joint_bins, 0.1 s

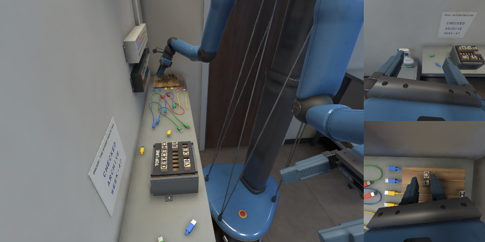R joints 79 11 84 28 -85 110, 271 -652 67, 49 -8 -87, -15 -99 0, 30. L joints 67 2 119 67 -101 109, 402 455 292, 84 -33 -42, -43 -89 -16, 94. Torso joints 803. Base. Camera 620 515 552, -32 -74 -59, -91 42 -3

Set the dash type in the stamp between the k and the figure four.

128 128 124 128 131 126 82 128 128 128 128 128 128 255 128 128 128 128
